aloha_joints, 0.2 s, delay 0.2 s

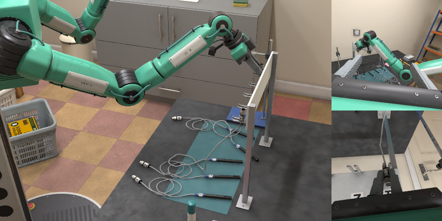R joints 55 -7 5 70 -23 -86 17, 852 -267 319, 59 -26 -76, 40 92 1, 15. L joints 38 30 -5 123 -82 69 -18, 521 133 530, 25 -97 -7, -97 -25 2, 110. Torso joints 759. Camera 272 -1490 1052, 17 81 -56, 97 -23 -4
[0.663, 0.527, -0.089, 2.142, -1.431, 1.199, -0.315, 1.00, 0.966, -0.125, 0.091, 1.218, -0.405, -1.503, 0.302, 0.13, 0.759]

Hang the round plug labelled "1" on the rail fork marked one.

[0.663, 0.527, -0.088, 2.143, -1.431, 1.199, -0.315, 1.00, 0.967, -0.125, 0.090, 1.217, -0.405, -1.503, 0.303, 0.41, 0.759]
